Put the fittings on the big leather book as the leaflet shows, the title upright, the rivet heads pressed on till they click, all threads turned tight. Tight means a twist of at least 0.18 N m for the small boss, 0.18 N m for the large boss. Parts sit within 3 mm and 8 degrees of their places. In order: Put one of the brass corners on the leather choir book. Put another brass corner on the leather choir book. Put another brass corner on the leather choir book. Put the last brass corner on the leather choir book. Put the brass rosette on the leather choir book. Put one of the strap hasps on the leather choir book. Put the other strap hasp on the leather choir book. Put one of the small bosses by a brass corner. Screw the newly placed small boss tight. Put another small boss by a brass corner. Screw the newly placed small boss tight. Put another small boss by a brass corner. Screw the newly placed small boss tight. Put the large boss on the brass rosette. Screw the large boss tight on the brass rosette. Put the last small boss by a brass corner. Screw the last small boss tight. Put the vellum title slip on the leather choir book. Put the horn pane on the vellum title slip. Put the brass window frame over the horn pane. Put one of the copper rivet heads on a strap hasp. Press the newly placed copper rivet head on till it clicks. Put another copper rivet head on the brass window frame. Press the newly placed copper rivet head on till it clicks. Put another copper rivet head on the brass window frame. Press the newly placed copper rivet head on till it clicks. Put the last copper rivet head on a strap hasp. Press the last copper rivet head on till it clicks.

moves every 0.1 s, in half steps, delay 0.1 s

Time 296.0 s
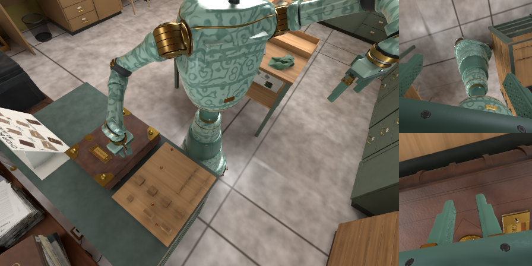C557 R431727363498600501441500419029e427653431 L627607362500600500409500458110e651560430

R611526485e539546474
R609532484e545546473
R600538485e551544474
R574544490e544536481
R547542495498500498500e533526490
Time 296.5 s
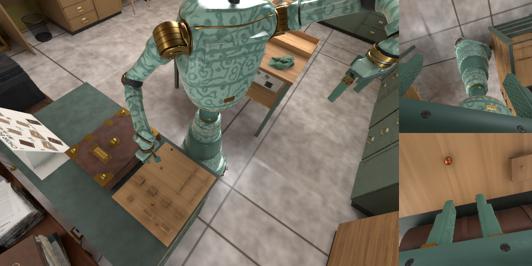C557 R460735358499600501441500419029e438665424 L628607362500600500409500458110e651559430

R522524499
hold
R500500500
hold
R502502498
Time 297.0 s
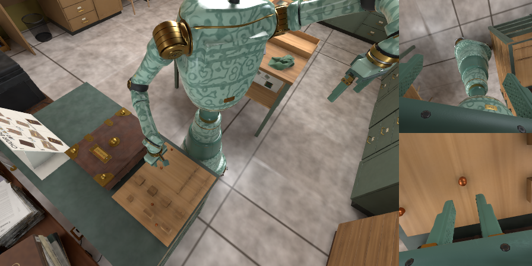C557 R467741358499600501441500419029e443669423 L628607362500600500409500458110e651559430

R511512491
R520524486
R519530488
R513530493
R504528496500500498500
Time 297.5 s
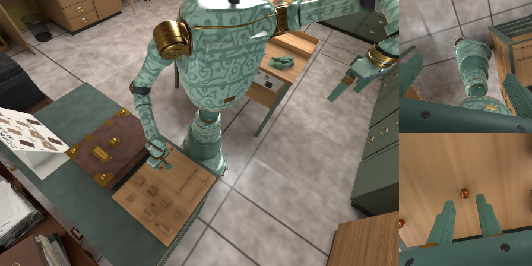C557 R470746356499600501441500419029e446671420 L628607362500600500409500458110e651559430

R500526500500500498471
R500516500500500500500
R500504500
hold
hold
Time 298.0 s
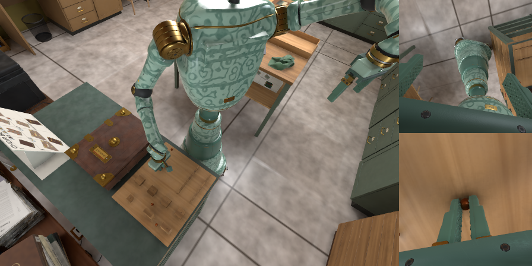C557 R471751355500600501441501419012e448672418 L628607362500600500409500458110e651559430

hold
R496470502
R489440507
R471420523e464474534
R451416541e452462549
R427430556e444448562
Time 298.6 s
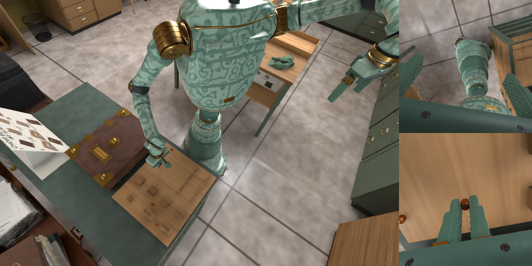C557 R468740357500600501441500419012e443669422 L628607362500600500409500458110e651559430

R414452567e450438571
R405472572e459434576
R403486573e471436575
R403494575e486442573
R401496573e520468575
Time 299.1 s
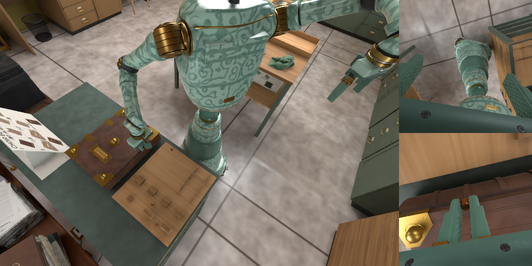C557 R445728374500600501441501419012e431653441 L627607362500600500409500458110e651560430

R399496573e554500571
R401496575e572520559
R403498575e572530541
R405500576e548518524
R405500576e529510513
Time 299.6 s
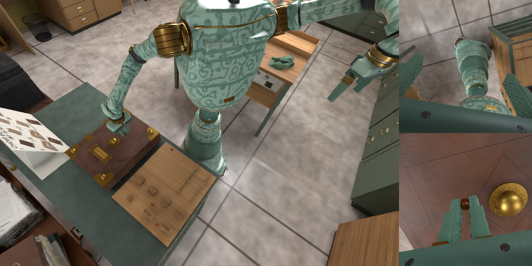C557 R418727394501600501441501419012e443652457 L628607362500600500409500458110e651560430

R407500572e507500507
R422500561e494492503
R440498545
R469498525
R491500507
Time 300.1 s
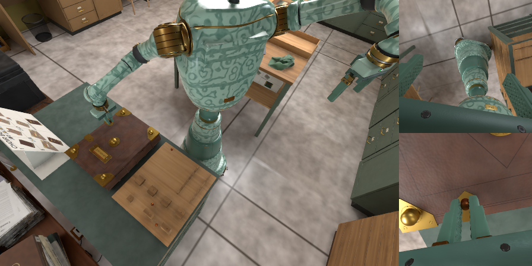C557 R396726411501600501441501419012e444651459 L627607362500600500409500458110e651559430

hold
hold
hold
hold
R500510500
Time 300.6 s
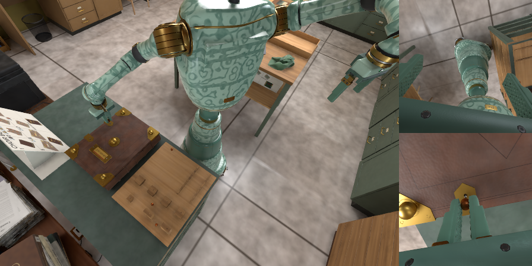C557 R395726412500600501441501419012e444651459 L628607362500600500409500458110e651559430

R502518500
R502518500
R500514500
R500512500
R500512500
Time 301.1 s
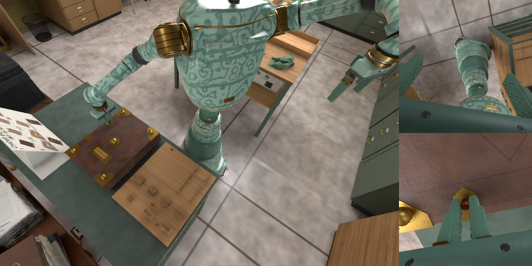C557 R395730412500600501441501419012e445652458 L628607362500600500409500458110e651559430

hold
R500508500
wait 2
R500506500500500500510
R500506500500500500508
hold
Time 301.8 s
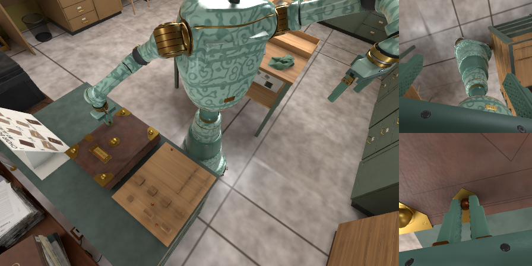C557 R395731412500600501441501419015e445653457 L628607362500600500409500458110e651559430

hold
R500494500
R502478500
R502466500
R500476500
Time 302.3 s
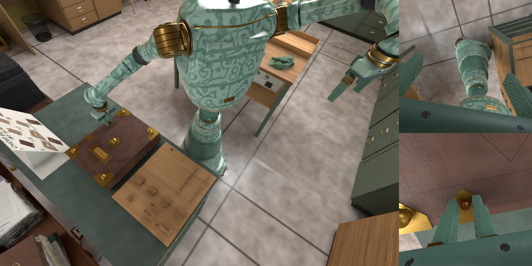C557 R395731411500600501441501419020e445652458 L628607362500600500409500458110e651559430

R500494502500500500480
hold
R500502500
hold
hold
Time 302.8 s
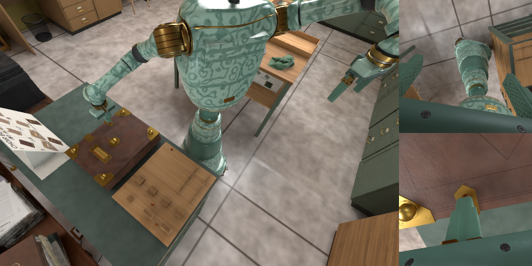C557 R395727412500600501441501419000e444651459 L628607362500600500409500458110e651559430

R500504500
R500510500
R500512500
R500512500
R500518500
R500520500
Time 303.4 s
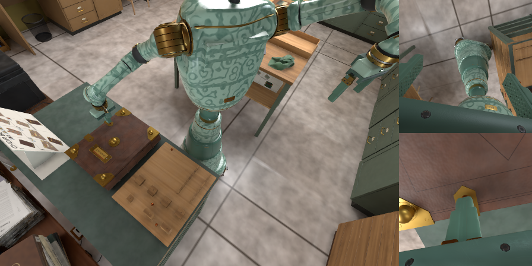C557 R395728412500600501441501419000e444651458 L628607362500600500409500458110e651559430

R500516500
R500516500
hold
hold
R500506500e506508497
R500498500
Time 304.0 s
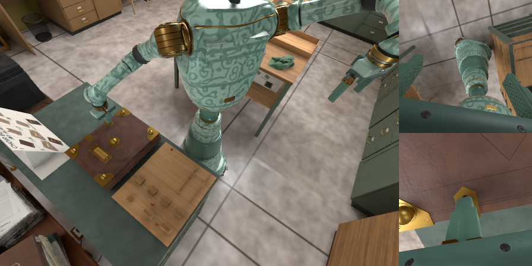C557 R395729412499600501441501419000e444652458 L628607362500600500409500458110e651559430

R500496500
R502498500500500500520
R502510500
R500520500
R498516500
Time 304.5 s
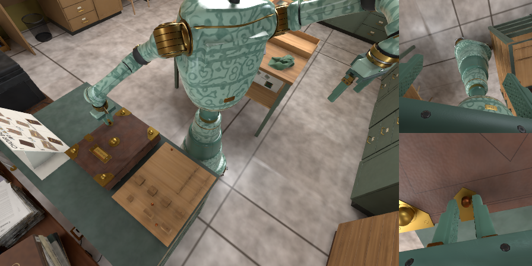C557 R396730412500600502441501419020e445653458 L628607362500600500409500458110e651559430

R500506500500500500496
hold
R500498500500500500496
hold
R500500500500500500497
